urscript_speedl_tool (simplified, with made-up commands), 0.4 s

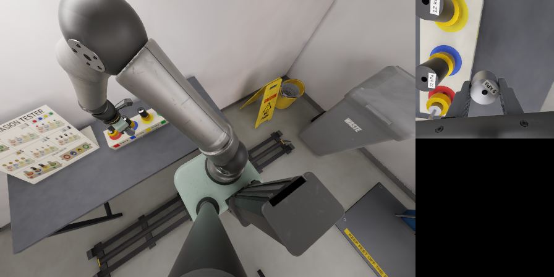R -382 608 283, 0 100 0, 74 0 -67, 37. Base. Camera 756, 0 93 37, 100 0 0

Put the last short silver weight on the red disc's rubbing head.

speedl(in_tool([-0.122, -0.157, -0.040, 0.01, 0.00, 1.74]), a=5)
rq_move(190)
set_base([0.000, 0.000, 0.000])
